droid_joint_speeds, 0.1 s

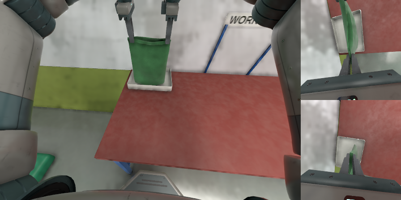R joints 122 5 -108 53 -66 88 -45, 765 -35 337, 24 0 -97, -97 1 -24, 12. L joints 116 21 -94 62 100 -95 -49, 766 165 337, 24 0 -97, -97 1 -24, 7. Torso joints 596. Base. Head 5 47. Camera 136 7 520, 68 6 -73, 8 -100 0

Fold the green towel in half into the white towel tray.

[-0.07, 0.05, -0.03, 0.16, -0.06, -0.13, 0.06, 0.95, -0.01, 0.08, -0.18, 0.24, 0.02, 0.25, 0.13, 0.96, 0.000, 0.000, 0.000, 0.00, 0.00, 0.00]
